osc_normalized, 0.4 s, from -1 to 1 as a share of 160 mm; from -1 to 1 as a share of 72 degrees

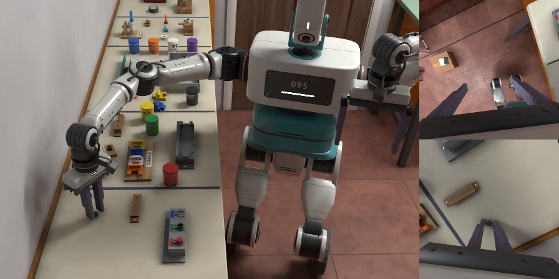R 576 -495 21, 0 0 -100, 93 -38 0, 26. L 397 190 264, 0 0 -100, 0 -100 0, 128. Base. Camera 1429 26 1008, -77 -18 -61, -24 97 2

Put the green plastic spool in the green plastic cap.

[0.000, 0.000, 0.000, 0.000, 0.000, 0.000, 0.93, 0.000, 0.000, 0.000, 0.000, 0.000, 0.000, -1.00, 0.000, 0.000, 0.000]
